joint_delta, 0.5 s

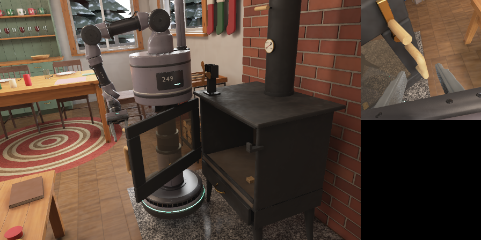R joints 97 91 103 83 51 -34, 176 -287 731, 69 3 -72, 5 -100 0, 60. Torso joints 278. Camera 1407 -395 1249, -89 31 -35, 35 93 -7

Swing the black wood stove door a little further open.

done
